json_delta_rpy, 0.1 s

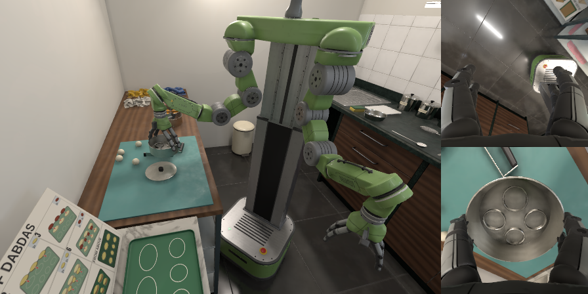R 355 -429 129, 1 1 -100, -7 100 1, 126, tips 18 -81 143, 18 84 141, -18 84 141, -18 -82 142. L 344 454 83, 0 0 -100, 0 -100 0, 126, tips 18 74 147, 18 -74 147, -18 -74 147, -18 74 147. Base. Camera 926 346 708, -68 -50 -54, -61 79 3

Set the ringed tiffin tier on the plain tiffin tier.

{"right": {"position": {"x": -19.2, "y": -19.2, "z": 3.4}}}
